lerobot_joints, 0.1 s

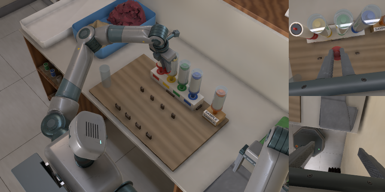R joints 5 133 23 92 -42 109 -162, 379 -468 478, 0 0 -100, 0 -100 0, 128. L joints 109 35 -82 95 -86 100 -119, 655 184 276, 25 0 -97, 0 -100 0, 18. Torso joints 583. Base. Camera -145 -535 1461, 41 45 -80, 74 -67 0
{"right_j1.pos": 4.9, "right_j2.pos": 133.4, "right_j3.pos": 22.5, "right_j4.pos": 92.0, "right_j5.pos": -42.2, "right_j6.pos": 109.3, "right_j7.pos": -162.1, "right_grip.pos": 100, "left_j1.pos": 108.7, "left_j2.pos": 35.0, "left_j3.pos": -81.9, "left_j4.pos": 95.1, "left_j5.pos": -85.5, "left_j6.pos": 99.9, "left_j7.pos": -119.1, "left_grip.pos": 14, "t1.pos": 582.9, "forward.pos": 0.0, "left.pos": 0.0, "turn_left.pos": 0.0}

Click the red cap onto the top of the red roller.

{"right_j1.pos": 4.9, "right_j2.pos": 133.5, "right_j3.pos": 22.5, "right_j4.pos": 92.0, "right_j5.pos": -42.2, "right_j6.pos": 109.3, "right_j7.pos": -162.1, "right_grip.pos": 100, "left_j1.pos": 110.0, "left_j2.pos": 36.0, "left_j3.pos": -81.6, "left_j4.pos": 85.9, "left_j5.pos": -86.7, "left_j6.pos": 101.6, "left_j7.pos": -129.3, "left_grip.pos": 0, "t1.pos": 582.9, "forward.pos": 0.0, "left.pos": 0.0, "turn_left.pos": 0.0}
